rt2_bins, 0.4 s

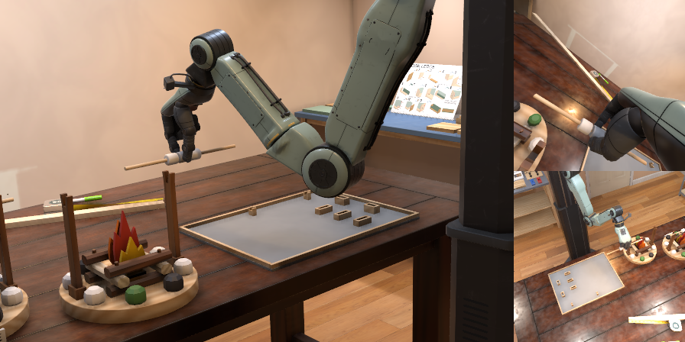R 601 116 1164, 0 -1 -100, 99 -16 0, 9, tips 20 36 148, 22 74 150, 8 54 76, -14 51 68. Base. Camera -618 1059 1504, 70 -67 -25, -70 -71 -5

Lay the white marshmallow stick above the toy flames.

0 110 200 144 128 128 128 255 128 128 128 128 128 128 128 128 128 128 128 128 128 128 128
